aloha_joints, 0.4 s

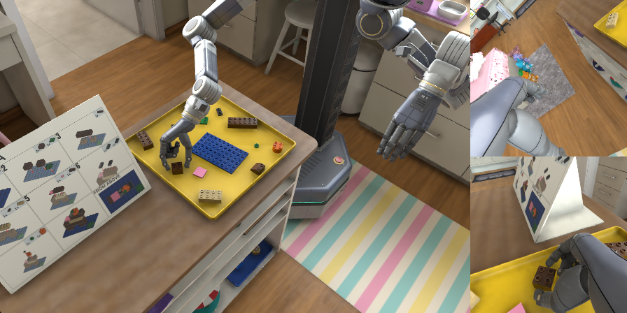R joints 15 56 -75 66 10 -54 114, 686 -20 25, 39 52 -76, 80 -60 0, 25, tips 15 19 125, 15 74 126, 6 44 74, -10 40 66, -22 39 60. L joints 95 66 -46 110 76 -100 -1, 360 436 229, 0 0 -100, -100 0 0, 96, tips 15 12 123, 21 -106 124, 4 -106 125, -13 -107 122, -28 -104 102. Torso joints 431. Base. Camera 1109 572 916, -49 -42 -77, -68 73 3
[1.658, 1.146, -0.804, 1.915, 1.334, -1.745, -0.015, 1.00, 0.015, 0.012, 0.123, 0.021, -0.106, 0.124, 0.004, -0.106, 0.125, -0.013, -0.107, 0.122, -0.028, -0.104, 0.102, 0.255, 0.984, -1.316, 1.146, 0.180, -0.934, 1.984, 0.26, 0.015, 0.019, 0.125, 0.015, 0.074, 0.126, 0.006, 0.044, 0.074, -0.010, 0.040, 0.066, -0.022, 0.039, 0.060, 0.431, 0.000, 0.000, 0.000]

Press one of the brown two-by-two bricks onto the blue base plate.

[1.658, 1.146, -0.804, 1.915, 1.334, -1.745, -0.015, 1.00, 0.015, 0.012, 0.123, 0.021, -0.106, 0.124, 0.004, -0.106, 0.125, -0.013, -0.107, 0.122, -0.028, -0.104, 0.102, 0.254, 0.984, -1.316, 1.146, 0.179, -0.935, 1.985, 0.15, 0.015, 0.026, 0.125, 0.015, 0.066, 0.126, 0.006, 0.044, 0.074, -0.010, 0.040, 0.066, -0.021, 0.039, 0.059, 0.431, 0.000, 0.000, 0.000]
